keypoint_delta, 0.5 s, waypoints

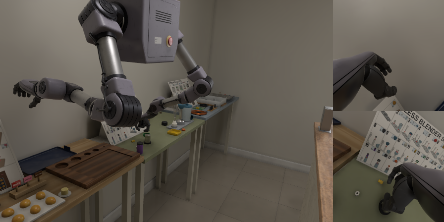R -123 530 1467, -4 99 -9, -80 3 60, 14, tips 15 26 108, 23 66 110, 5 43 74, -11 40 66, -27 38 59. L -552 248 997, -58 74 34, 52 66 -54, 40, tips 15 -19 124, 23 -74 125, 5 -75 125, -13 -75 122, -34 -75 109. Base. Camera 1393, 1 26 97, 100 -6 0

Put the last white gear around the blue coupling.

R478553449503496490503497471t500501500i500500500m500500500r500500500l500500499 L500500500498497503502503498t500500500i500500500m500501500r500500500l500500500 B500500500
